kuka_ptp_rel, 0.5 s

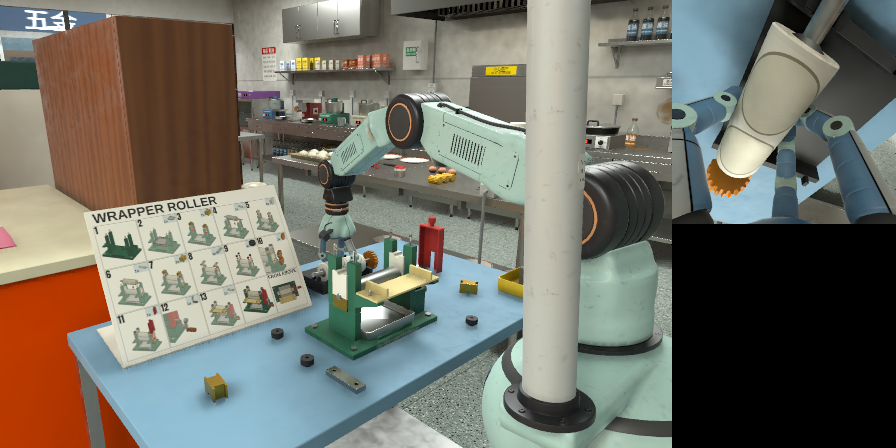R joints 10 65 51 1 59 -11, 660 -116 34, 0 -1 -100, 100 1 0, 26, tips 0 -47 146, 6 6 147, -5 6 147. Torso joints 310. Base. Camera -285 672 501, 74 -61 -27, -64 -77 0

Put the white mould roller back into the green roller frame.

PTP_REL {A1 -1.16, A2 -16.39, A3 17.35, A4 -0.60, A5 -0.92, A6 1.47}
GRIP(27.3)
